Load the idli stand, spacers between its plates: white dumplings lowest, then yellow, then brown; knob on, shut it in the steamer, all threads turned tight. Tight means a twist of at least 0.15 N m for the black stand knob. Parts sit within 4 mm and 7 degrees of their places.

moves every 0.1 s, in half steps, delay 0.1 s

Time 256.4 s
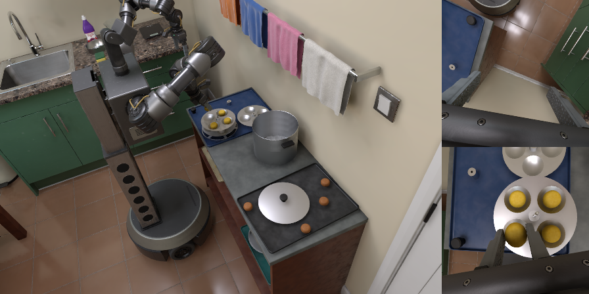C544 R451764596535591524558500419035e469663558 L414724685500600500446500584110e357648705

R499526498
R499510498500498500500
hold
hold
R502516499
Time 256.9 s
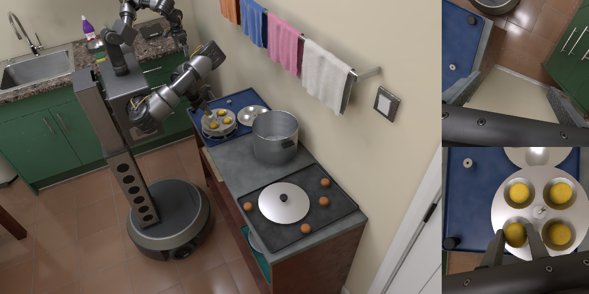C544 R450770597534591525559500419035e469668561 L415724685500600500446500584110e357649705

R502532499
R500536500
R500528500
R500518500
hold
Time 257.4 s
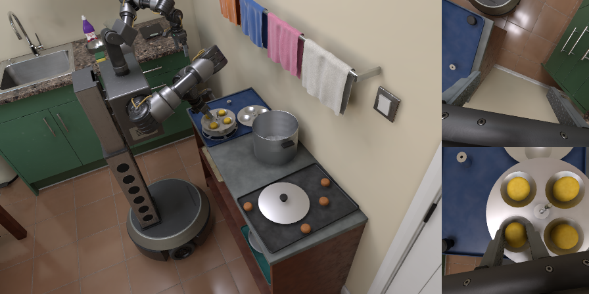C544 R450777597534591525559500419035e470675563 L415724685500600500446500584110e357649705

hold
hold
R500498500500500500511
hold
hold
R499500498
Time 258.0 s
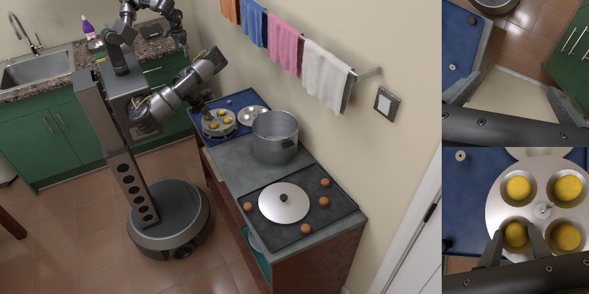C544 R450777597534591525559500419046e470675563 L415724685500600500446500584110e357649705

R500486500
R500460500
R508444514500498500500
R519448536500492500500
R534460565500486500500
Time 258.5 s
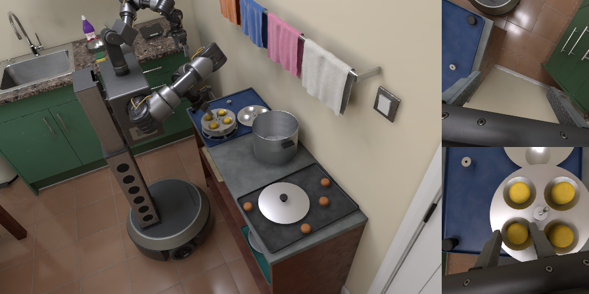C544 R451771598534591525559500420046e470669560 L415724685500600500446500584110e357649705

R549470592500480500500e514496477
R556486608500474500500e514514490
R557508612502474499500e509534508
R559532610502474499500e503550524
R555550605502476499500
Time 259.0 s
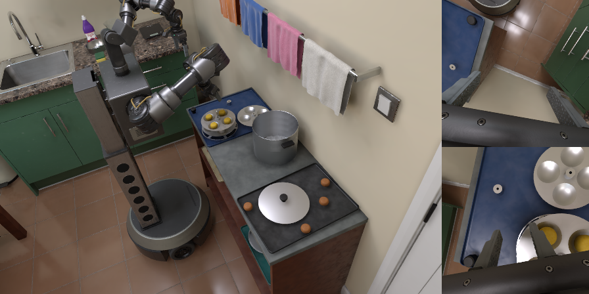C544 R463765621529591530573500432046e472671557 L415724685500600500446500584110e357649705

R550556596502478499500
R543554581502480499500
R531548560502486499500
R517544535502492499500
R507532515
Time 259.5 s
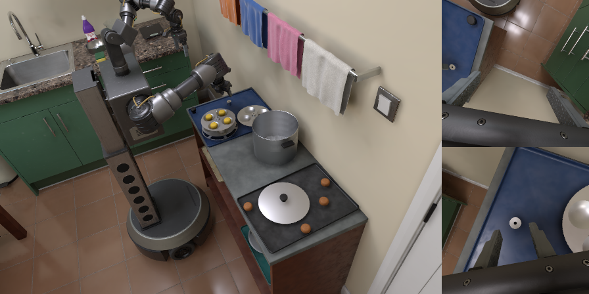C544 R475778644522591535584500446046e470686566 L415724685500600500446500584110e357649705

R502516506
hold
hold
R498500499
R499516498
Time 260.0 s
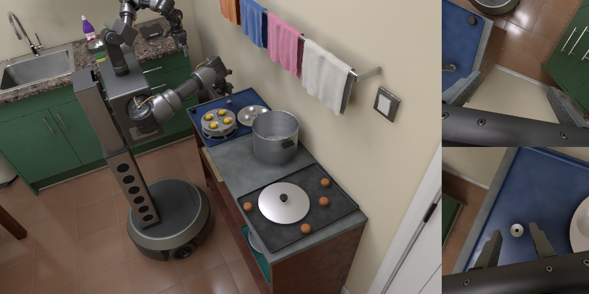C544 R476782646522591536585500447046e469689568 L415724685500600500446500584110e357649705

R500542500e506546498
R500560500
R500558500
R500538500e500538500
R499518498e503524497 Le500504500
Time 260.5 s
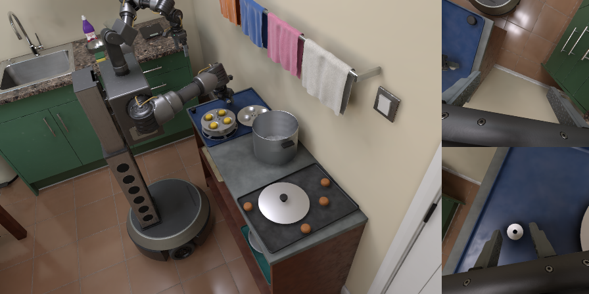C544 R476793646522591536585500447046e470699568 L415724685500600500446500584110e357648705

R499504498
hold
hold
R500498500500498500460
R500498500500498500460
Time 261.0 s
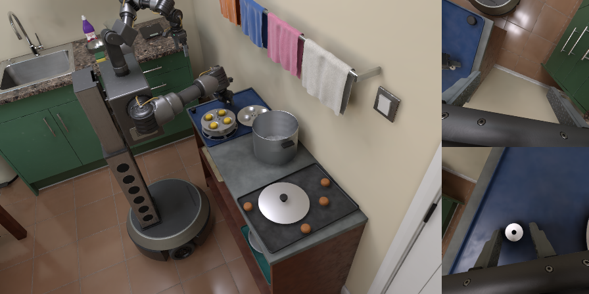C544 R476795646522591536585500447046e470702568 L415724685500600500446500584110e357649705

R500500500500500500460
R500500500500500500468
hold
hold
R499484498
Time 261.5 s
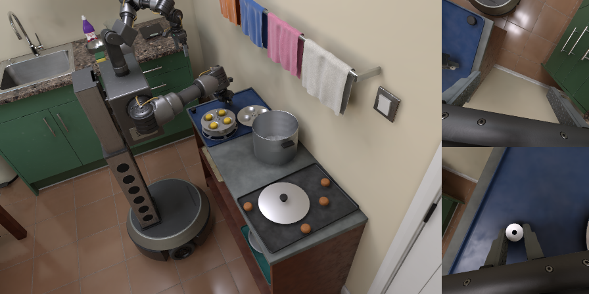C544 R476795646522591536585500448025e470702568 L415724685500600500446500584110e357649705

R498458494
R495434476500496500500
R486422446500490500500
R479416418500484500500
R474416401500480500500
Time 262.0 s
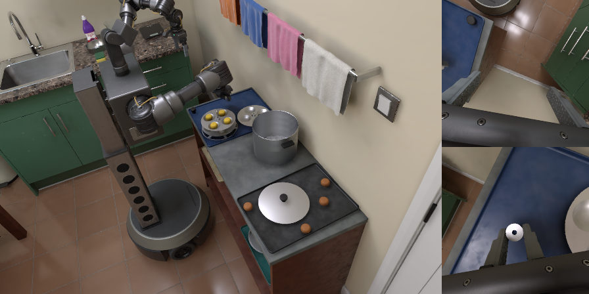C544 R474781639521590537588500452025e474692562 L415724685500600499446500584110e357649705

R474420393498478501500
R472426387498476501500
R469436386499476502500e526438394
R468446380499476502500e521446389
R469460386499478502500e515462393
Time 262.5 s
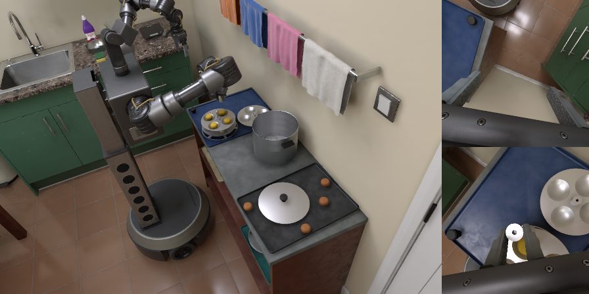C544 R467761610513590541596500471025e484674536 L415724685500600499446500584110e357649705

R473474399498480501500e513478404
R480492427498484501500e509494433
R489514457498490501500e508510464
R494522481
hold
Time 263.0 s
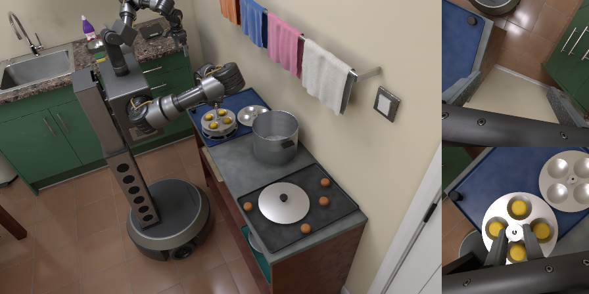C544 R462759591507591541599500484025e487670515 L415724685500600500446500584110e357649705

R500502500
hold
hold
R500502500
hold
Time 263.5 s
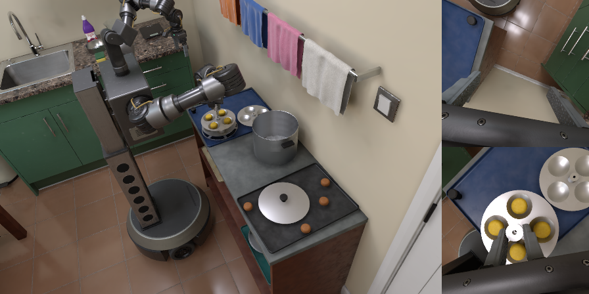C544 R462760591507591541599500484025e488671515 L415724685500600500446500584110e357649705

R500504500
R500508500
R500512500
R500512500
hold
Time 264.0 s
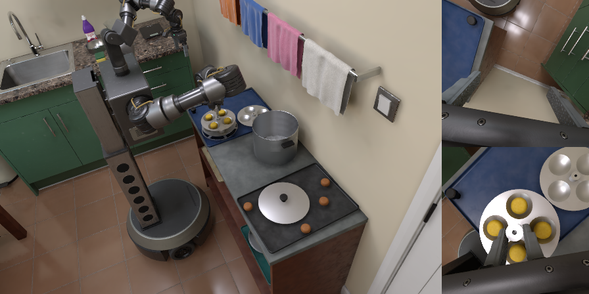C544 R462762591507591541599500484025e488672516 L415724685500600500446500584110e357649705

hold
hold
R499524498
R499550498
R500556500
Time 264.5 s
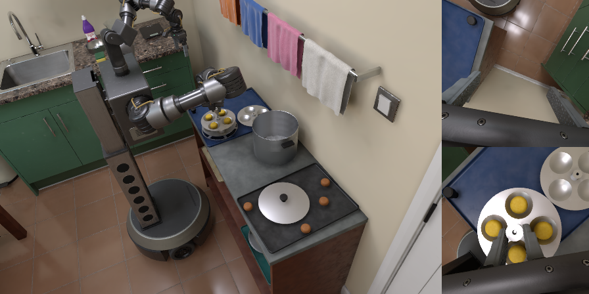C544 R462767591507591541599500484025e489678517 L415724685500600500446500584110e357649705

R500544500
R498524499
R498508501
hold
R500500500
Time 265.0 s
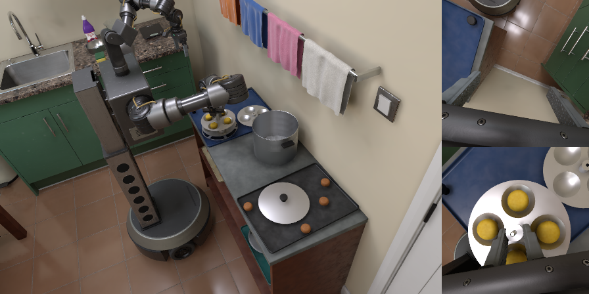C544 R462773591507591541599500484025e491683518 L415724685500600500446500584110e357649705

R502500499500500500521
hold
R499500498
hold
hold
hold
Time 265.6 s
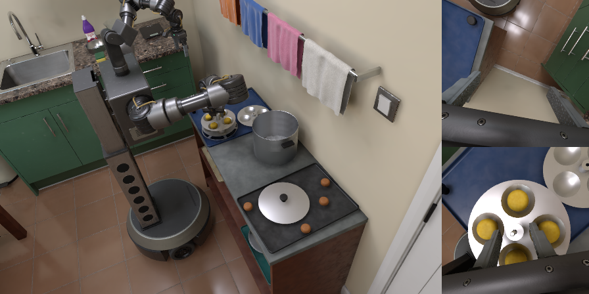C544 R462773591507591541599500484046e491683517 L415724685500600500446500584110e357649705

R500496500
R501472502
R504448505e490450495
R518440524e487444500
R535450546
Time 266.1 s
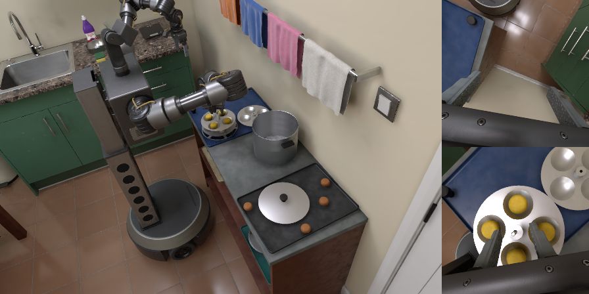C544 R462766591507591541599500484046e490678517 L415724685500600500446500584110e357649705

R562470567
R584494577
R601516572
R611530556e504532526
R617538535502500499500
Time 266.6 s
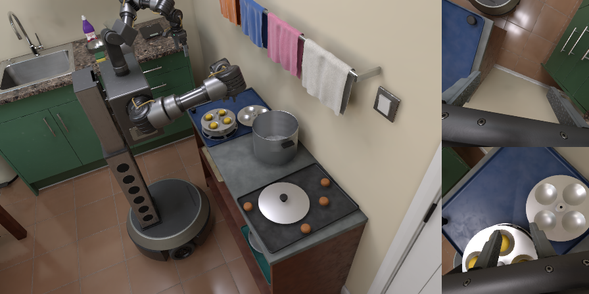C544 R482763609506591541599500484046e488677523 L415724685500600500446500584110e357649705

R616542517
R607544501
R588540492
R556538491
R529534493
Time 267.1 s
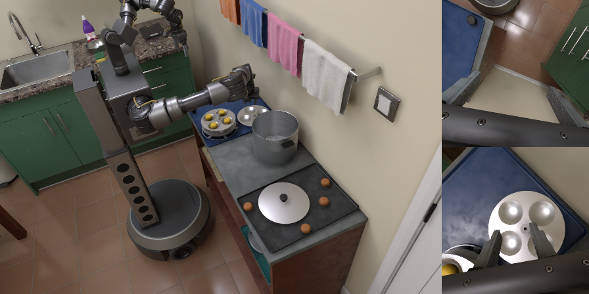C544 R509774611506591542599501484046e490687526 L415724685500600500446500584110e357649705

R510520497
R504508499
hold
R499500498
R499502498
R500520500
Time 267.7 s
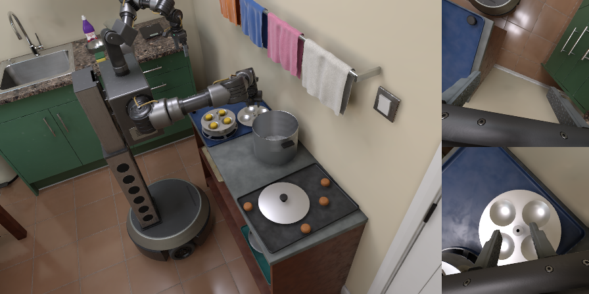C544 R511777611507591542599500484046e490690526 L415724685500600500446500584110e357649705

R500542500
R500556500
R501556502
R500548500
R500536500
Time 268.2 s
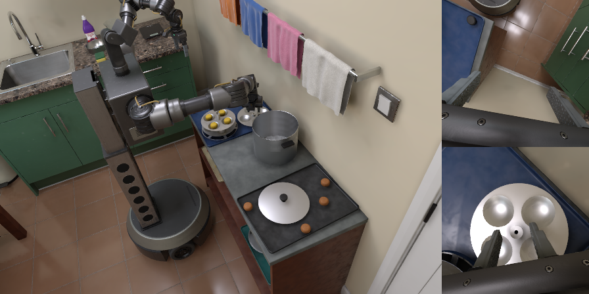C544 R511788611506591542599500484046e490698528 L415724685500600500446500584110e357649705

R500518500
R499506498
hold
hold
R500500500500500500460
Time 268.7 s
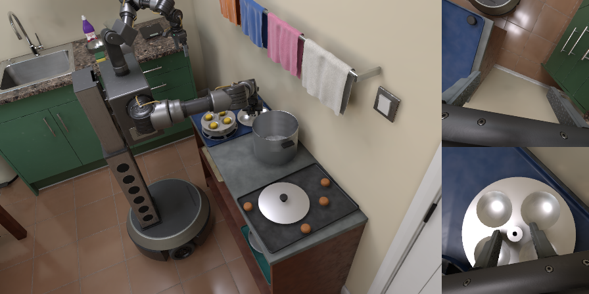C544 R511793611507591542599500484046e490701529 L415724685500600500446500584110e357649705

R500500500500500500460
R498500501500500500460
R500500500500500500460
R500500500500500500472
hold
R500494500
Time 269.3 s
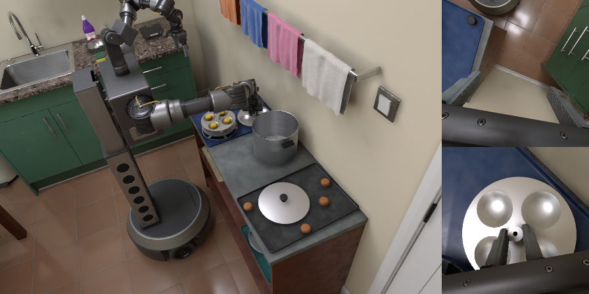C544 R511793611507591542599500484024e490701529 L415724685500600500446500584110e357649705

R498470499
R495440497
R483410493e500430481
R467390487
R450386482
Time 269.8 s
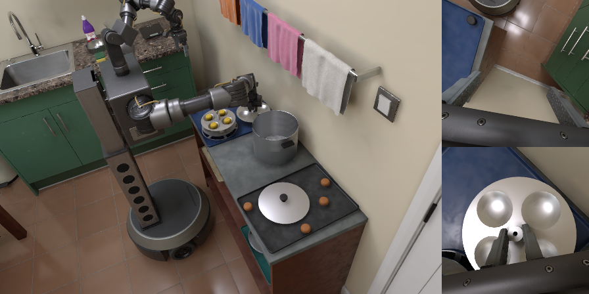C544 R510782610507591542599500484024e490693526 L415724685500600500446500584110e357649705

R439394477
R428402470
R419414466
R403438463
R391468458e490460474
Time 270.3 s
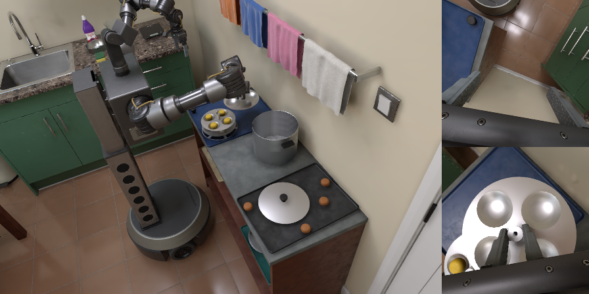C544 R493755604507590542599500484024e488673515 L415724685500600500446500584110e357649705

R388496457e492474488
R395514459e496488499
R412524464e499500511
R434528474e501506516
R462534486
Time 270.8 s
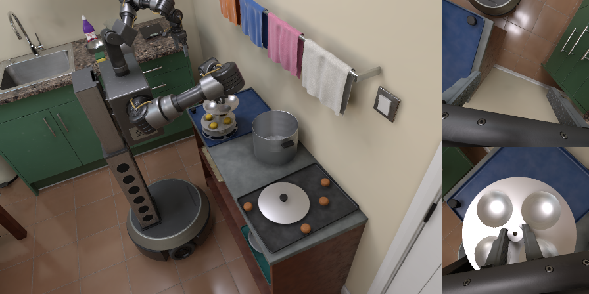C544 R465754593507590542599500484024e487668514 L415724685500600500446500584110e357649705

R486538494
R498524499
hold
hold
hold
